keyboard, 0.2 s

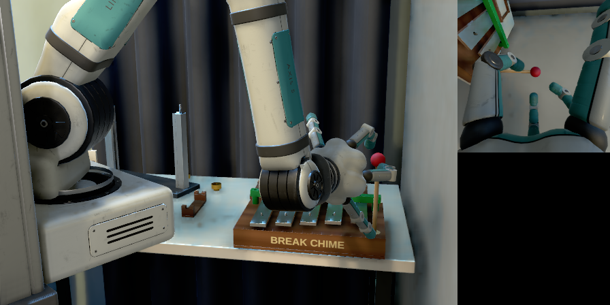R 223 264 924, 57 12 81, 72 -56 -42, 61, tips 0 -38 141, 113 -36 129, 23 31 141, -23 31 141, -113 -36 129. Base. Camera 448, -1 25 97, 100 2 0

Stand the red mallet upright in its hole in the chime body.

> a11 r1 s4 z8 thumb 0 0 1 middle 2 3 3 ring -2 4 3
